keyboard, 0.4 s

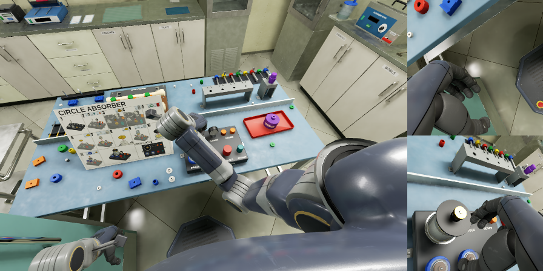R -45 525 360, 0 100 1, 41 -1 91, 58, tips 15 11 124, 24 83 125, 7 83 125, -10 39 64, -22 40 58. L -278 645 -30, 15 88 -44, 28 -47 -84, 40, tips 15 -19 124, 21 -74 125, 4 -74 126, -12 -75 122, -27 -77 109. Base. Head -18 56. Camera 738, 0 83 55, 100 0 0

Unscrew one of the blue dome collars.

R> a2 f61 s29 e12 x1 ring 0 1 1 little 1 0 1
